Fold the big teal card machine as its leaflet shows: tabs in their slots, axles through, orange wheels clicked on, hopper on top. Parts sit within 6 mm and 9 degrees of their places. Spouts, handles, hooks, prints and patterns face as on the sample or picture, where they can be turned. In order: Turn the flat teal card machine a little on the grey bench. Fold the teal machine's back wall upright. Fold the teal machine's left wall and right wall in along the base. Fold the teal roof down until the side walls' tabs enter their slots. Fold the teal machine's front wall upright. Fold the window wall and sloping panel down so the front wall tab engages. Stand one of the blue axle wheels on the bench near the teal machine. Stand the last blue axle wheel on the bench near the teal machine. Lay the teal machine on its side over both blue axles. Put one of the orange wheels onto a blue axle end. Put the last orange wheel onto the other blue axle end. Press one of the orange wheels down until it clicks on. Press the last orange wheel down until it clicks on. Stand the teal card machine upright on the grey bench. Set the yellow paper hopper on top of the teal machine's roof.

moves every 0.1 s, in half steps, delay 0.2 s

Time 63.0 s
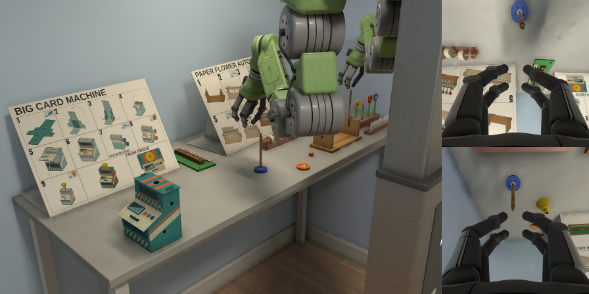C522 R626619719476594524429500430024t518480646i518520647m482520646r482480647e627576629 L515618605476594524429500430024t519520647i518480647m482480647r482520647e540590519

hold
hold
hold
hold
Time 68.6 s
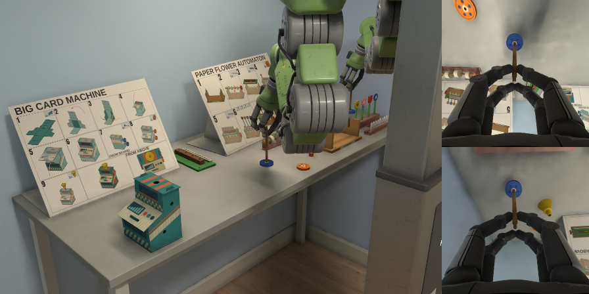C522 R627621719476594524429500430003t518490646i518509647m482506646r482494646e627577630 L527621588476594524429500430003t519507647i518488647m482493646r482505646e544594502

L500498497
R501496496
hold
hold
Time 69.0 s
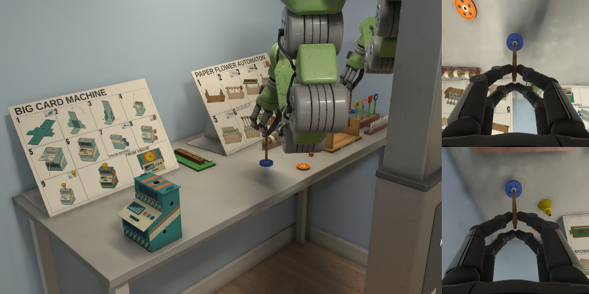C522 R627621720476594524429500430003t518490646i518509647m482506646r482494646e627577630 L527621588476594524429500430003t519507647i518488647m482493646r482505646e544593502

hold
R486476488 L497486497
R468458475500496500500 L494472495500502500500
R446456459500490500500 L482464490500506500500
R425466446499488502500 L469466487500512500500
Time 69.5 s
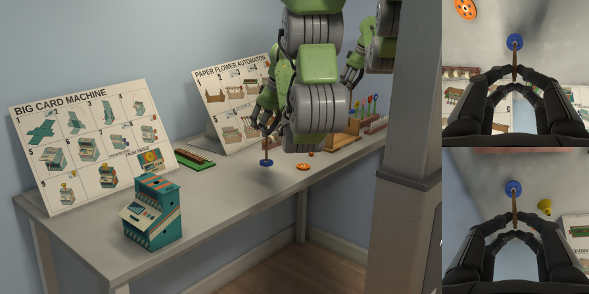C522 R625618718476594524429500430003t518490646i518509647m482506646r482494646e626577628 L527619588476594524428500430003t519507647i518488647m482493646r482505646e544592502

R413476438499486502500e464530469 L456470483500514500500
R410484438499486502500e461530469 L445478481500514500500
R409488440497486500500e461524469 L440482480500516500500
R408488441497486500500 L440486480500516500500
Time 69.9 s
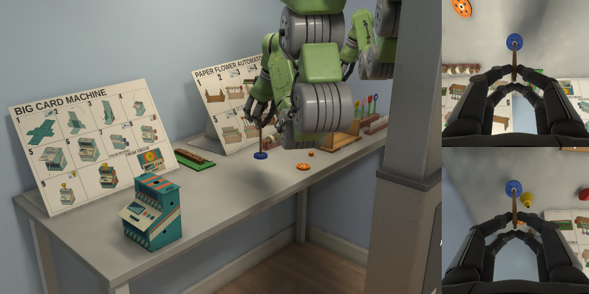C522 R609612707474594522436500424003t518490646i518509647m482506646r482494646e618583621 L520612585478594526423500436003t519507647i518488647m482493646r482505646e542591502

R407488443497484503500 L443486480500514500500
R405488444497484503500 L442484479500514503500
R404486446499486502500 L440482480500516503500
R404486449499486502500 L442486482502516501500e481502513
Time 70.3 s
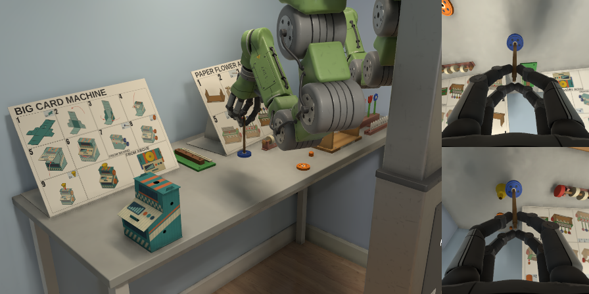C522 R589609696471594519444499417003t518490646i518509647m482506646r482494646e610586615 L507610582482594528416500446003t519507647i518488647m482493646r482505646e540591502

R406486453499486502500 L448488481500514500500e482502511
R408488457497486503500 L453488484500510500500
R425488464499488502500 L465490486500508503500
R447492473499492502500 L475492489500506503500
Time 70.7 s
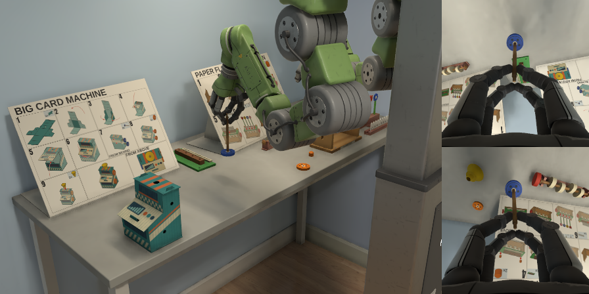C522 R569607686469594515452499412003t518490646i518509647m482506646r482494646e602586611 L495607579485594530411500455003t519507647i518488647m482493646r482505646e536590504

R472494484 L488494492
hold
hold
hold
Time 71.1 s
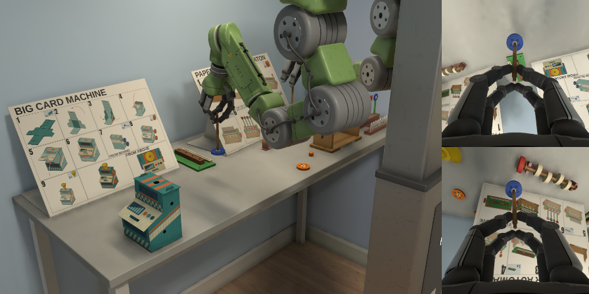C522 R559606682468594513456498410003t518490646i518509647m482506646r482494646e599586610 L490606577485594531409499459003t519507647i518488647m482493646r482505646e535590504

hold
hold
hold
hold
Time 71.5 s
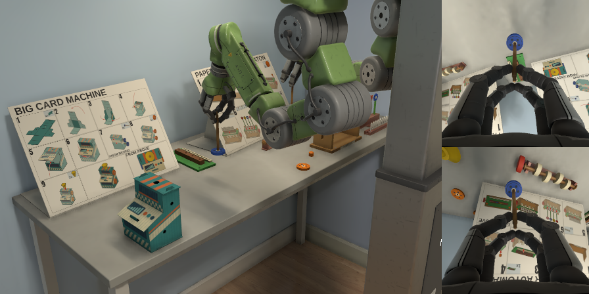C522 R559606682468594513456497410003t518490646i518509647m482506646r482494646e599585610 L490605577485594531409499458003t519507647i518488647m482493646r482505646e535590504

R501498498
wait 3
B498502500
B494508500
L500498497501500498500 B487515500
L499498492 B480523500
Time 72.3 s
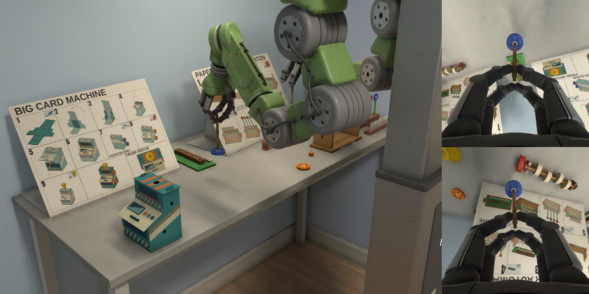C522 R559606682468594513456497410003t518490646i518509647m482506646r482494646e599585608 L490606577485594531409499458003t519507647i518488647m482493646r482505646e535590503

B473531500
B467538499
B463543499
B460546500
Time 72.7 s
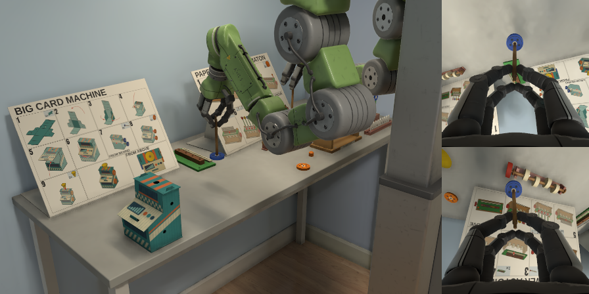C522 R558606667468594513456497410003t518490646i518509647m482506646r482494646e598585591 L489606563485594531409499458003t519507647i518488647m482493646r482505646e534590486

B457550500
B456552499
B456552499
B456550500
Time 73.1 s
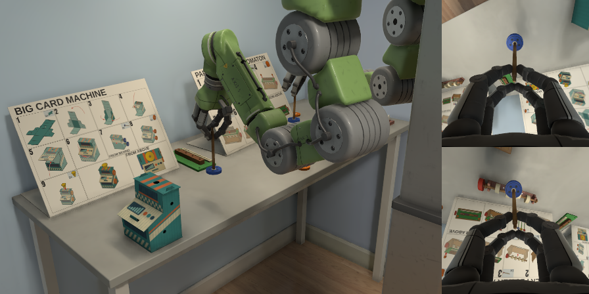C522 R556606640468594513456497410003t518490646i518509647m482506646r482494646e596585564 L487606536485594531409500459003t519507647i518488647m482493646r482505646e531590459

B457549500
B461545499
B465541499
B470534500
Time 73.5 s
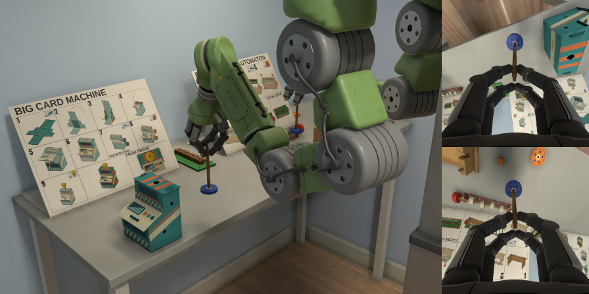C522 R554605612468594513456498410003t518490646i518509647m482506646r482494646e594585537 L485605507485594531409500459003t519507647i518488647m482493646r482505646e529590432

L500500503 B476528500
B483520500
B489513500
hold
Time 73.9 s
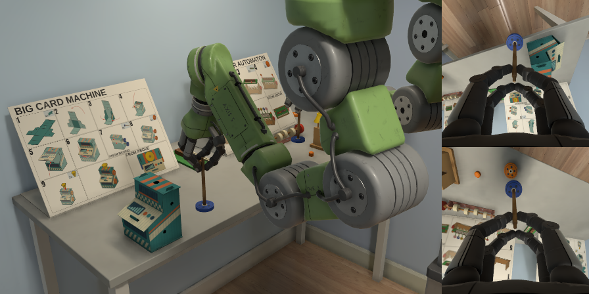C522 R552605593468594514456498410003t518490646i518509647m482506646r482494646e592585521 L483605489486594532409500459003t519507647i518488647m482493646r482505646e527590416

hold
hold
hold
hold
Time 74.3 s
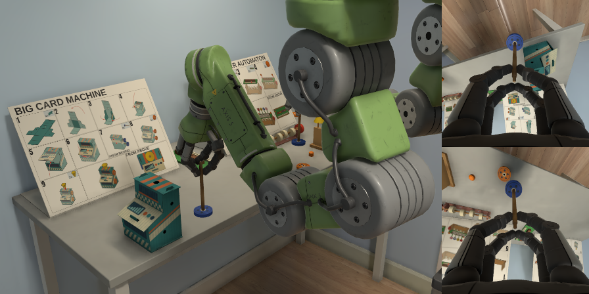C522 R552606591468594513456498410003t518490646i518509647m482506646r482494646e592585519 L483606486486594531409500459003t519507647i518488647m482493646r482505646e527590414

hold
hold
hold
hold
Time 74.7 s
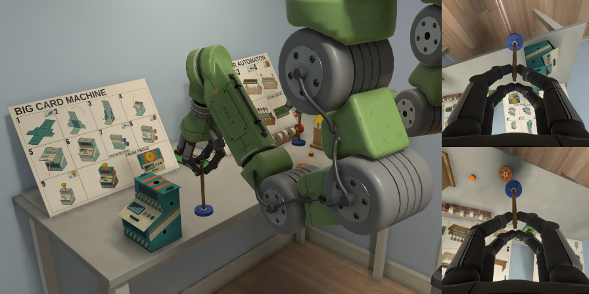C522 R552606591468594513456497410003t518490646i518509647m482506646r482494646e592585519 L483605487485594531409500459003t519507647i518488647m482493646r482505646e527590414

R497498497
R482486484
R462476470
R439486455
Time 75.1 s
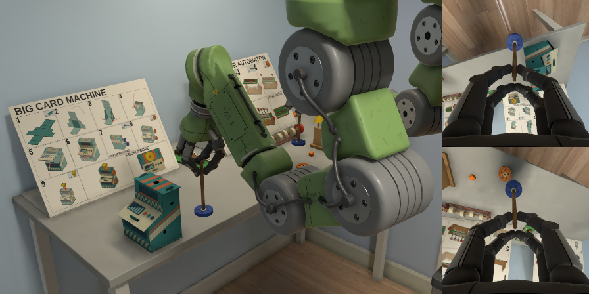C522 R552605591468594513456497410003t518490646i518509647m482506646r482494646e591585518 L483606487485594531409500459003t519507647i518488647m482493646r482505646e527590414

R419506443
R410518438
R412522440
R412522443
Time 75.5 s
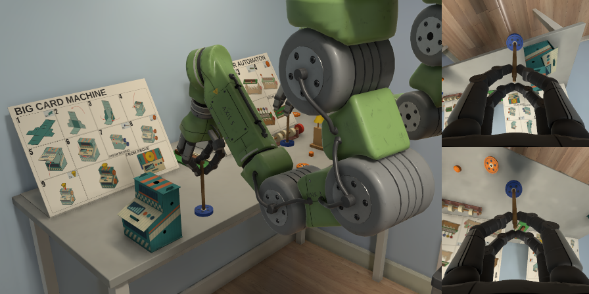C522 R537604581468594513456498410003t518490646i518509647m482506646r482494646e585587513 L483605486485594531409500459003t519507647i518488647m482493646r482505646e527590414

R414522441
R412520440
R411518441
R411516441
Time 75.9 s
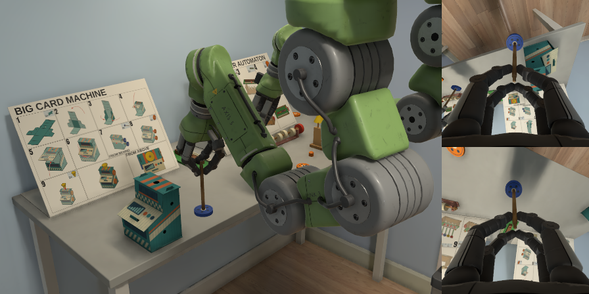C522 R516610568468594513456498410003t518490646i518509647m482506646r482494646e577589507 L483606487485594531409500459003t519507647i518488647m482493646r482505646e527590414

R411514441
R412514443e456504483 Le499498502
R409512443
R411514444500498503500
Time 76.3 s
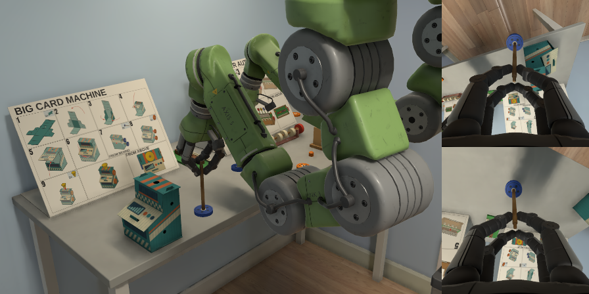C522 R498613557468594513456498410003t518490646i518509647m482506646r482494646e568589502 L483606487485594531409500459003t519507647i518488647m482493646r482505646e527590414

R414516444
R420526446
R430534453
R455540469
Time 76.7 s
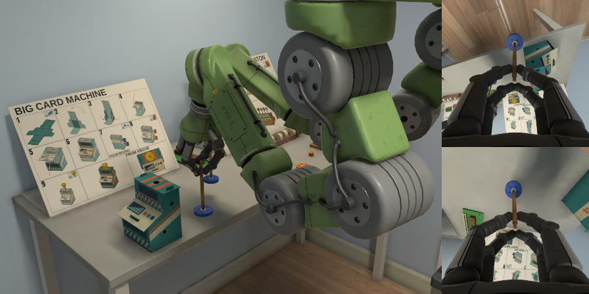C522 R479617546468594513456497410003t518490646i518509647m482506646r482494646e559588499 L483606486485594531409500459003t519507647i518488647m482493646r482505646e528590414

R479536484
R497522495
hold
R503498500
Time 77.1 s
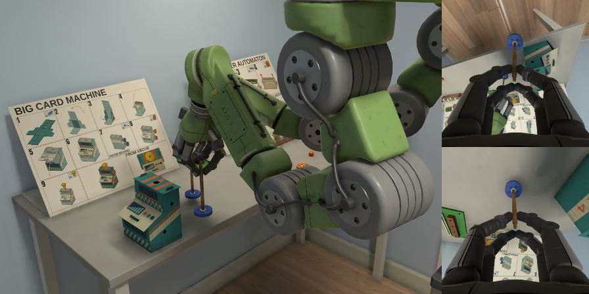C522 R470625540468594513456497410003t518490646i518509647m482506646r482494646e556588497 L483606486486594531409500459003t519507647i518488647m482493646r482505646e528590414

hold
hold
hold
hold
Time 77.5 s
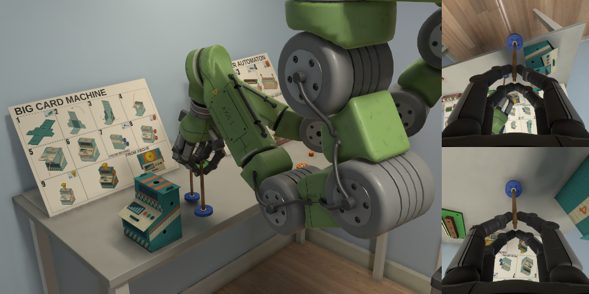C522 R470625540467594513457497410003t518490646i518509647m482506646r482494646e556588497 L483606486486594531409500459003t519507647i518488647m482493646r482505646e528590414

hold
hold
R504500501
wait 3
R503506497
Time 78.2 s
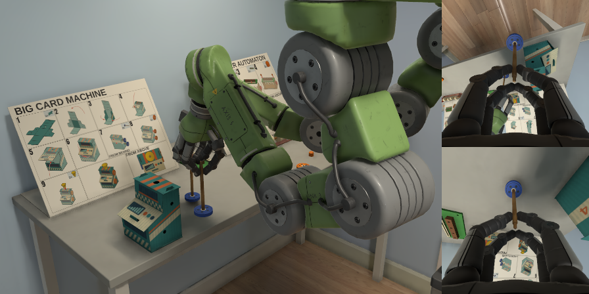C522 R470626540467594513457497410003t518490646i518509647m482506646r482494646e556589497 L483606486486594531409500459003t519507647i518488647m482493646r482505646e528590414

R501516496500502500500
R501518498
R501510498
R501504498
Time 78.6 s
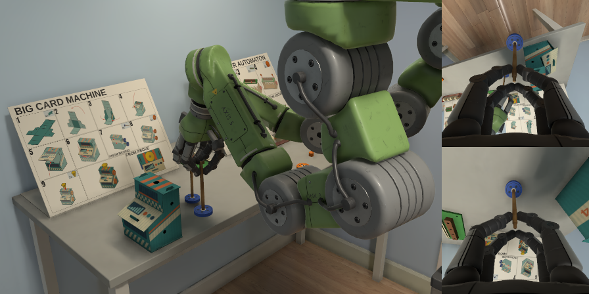C522 R470628540467594513456497410003t518490646i518509647m482506646r482494646e557590496 L483606486486594531409500459003t519507647i518488647m482493646r482505646e528590414

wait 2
Rt500506498i500492497m500494497r500506497
Rt500502499i500497499m500498499r500502499
Rt500499500i500501500m500501500r500499500
Rt500499500i500501500m500501500r500499500
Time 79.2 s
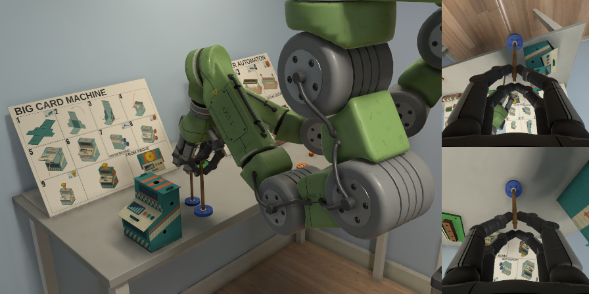C522 R470629540467594513456497410005t518489647i518510647m482507646r482493646e557590496 L483606486486594531409500459003t519507647i518488647m482493646r482505646e528590414

Rt500498500i500502500m500502500r500498500
Rt500498500i500502500m500502500r500498500
Rt500494500i500507500m500507500r500493500
Rt500493500i500508500m500510501r500490501
R503498500t500495500
hold
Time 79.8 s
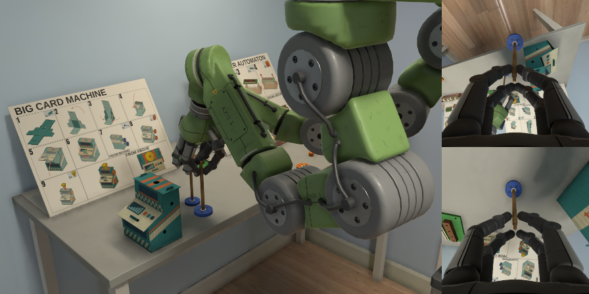C522 R470629540467594513456497410014t518485647i518514647m482511646r482489646e557590496 L483606486486594531409500459003t519507647i518488647m482493646r482505646e527590414

Rm500503500r500497500
hold
R501496498
R501478498
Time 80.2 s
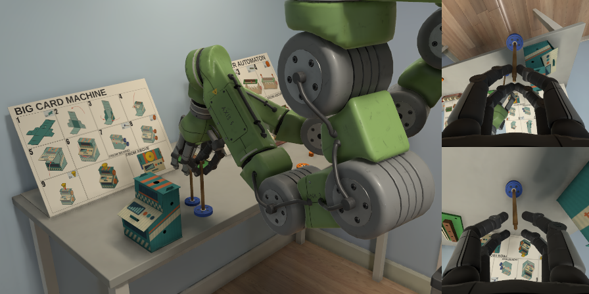C522 R470629540467594513456497410022t518481647i518519647m482518647r482481647e557590496 L483606486486594531409500459003t519507647i518488647m482493646r482505646e528590414

R501458498
R503452500
R501460498
R501476498
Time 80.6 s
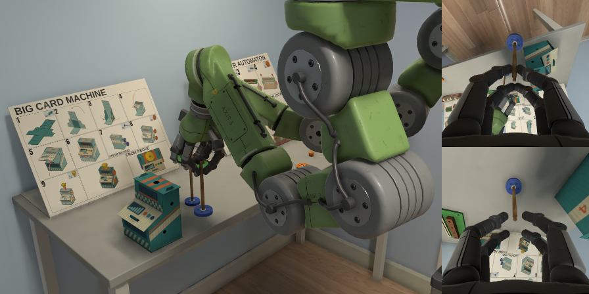C522 R470623540467594513456497410022t518481647i518519647m482519647r482481647e556587497 L483606486486594531409500459003t519507647i518488647m482493646r482505646e528590414

hold
hold
R527488502497484503500t500497500i500502499m500503500r500497500 L502498525500502500500
R554480507496468507500t500492500i500508499m500508500r500492500 L501500557500504500500
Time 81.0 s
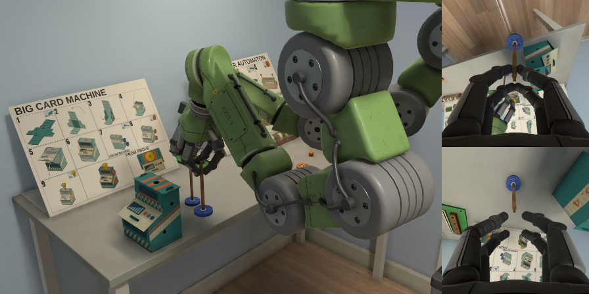C522 R470620540467594513456497410022t518481647i518519647m482519647r482481647e555586497 L483606486486594531409500459003t519507647i518488647m482493646r482505646e527590414

R580494514497456513500t500487500i500513500m500513500r500487500 L499514584500504500500
R595516516497446519500t500484500i500517500m500517500r500483500 L494532598502506501500
R600536515497442521500 L491538606502508501500
R598544516500442524500 L486538604502508501500
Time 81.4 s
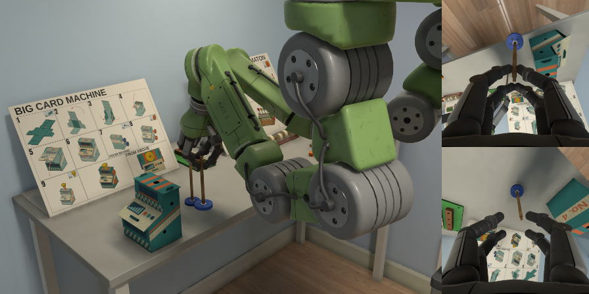C522 R484619541457590500485493401046t518469647i518530647m482530647r482470647e568593499 L482609502487594531408500462003t519507647i518488647m482493646r482505646e523589425

R595546513502444525500m500503500r500497500 L484544595502506501500
R589544513503448527500 L486552578503506503500
R575536512503458524500 L492552549
R557524507503468518500 L497546521
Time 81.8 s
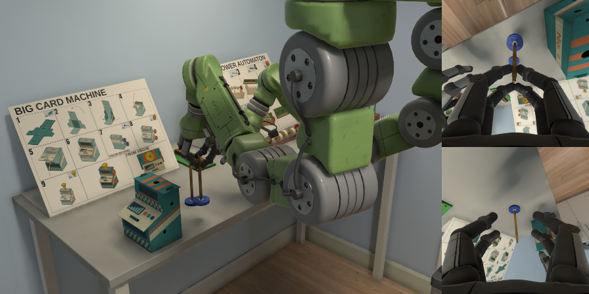C522 R504628544445581481526496404059t518462647i518538646m482538647r482462647e584602498 L479619523488594531406499467003t519507647i518488647m482493646r482505646e518589438

R533512502502482510500 L499526504
L500510497
hold
hold
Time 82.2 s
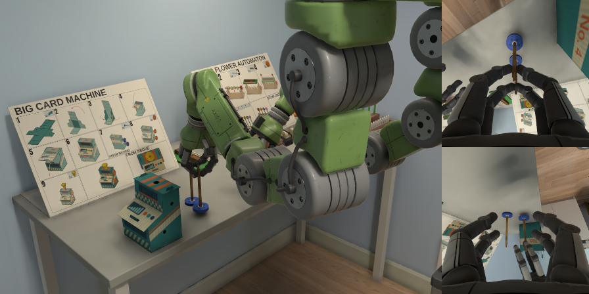C522 R512632545441576474541500409060t518462647i518538646m482538647r482462647e589604498 L479625526488594532406499467003t519507647i518488647m482493646r482505646e518591439

L500498497
hold
R501498498
hold
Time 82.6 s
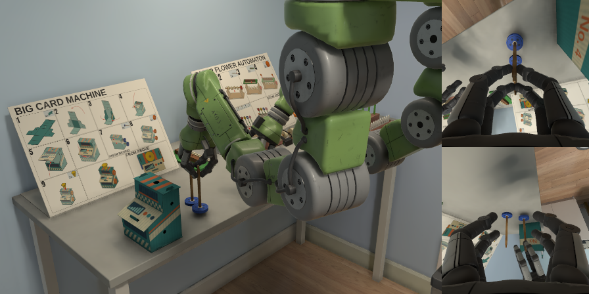C522 R511632545441576474540500409060t518462647i518538646m482538647r482462647e588604498 L479626526488594533406499467003t519507647i518488647m482493646r482505646e518591439

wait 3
R500500497 L501498498
hold
L501498498
hold
hold
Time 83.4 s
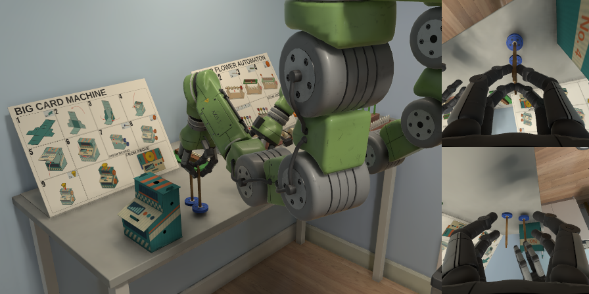C522 R511632545441576474540500408060t518462647i518538646m482538647r482462647e588604498 L479625526488594533406499467003t519507647i518488647m482493646r482505646e518591439

L503508497498502499500
L502518494
L501518496
L501512496
hold
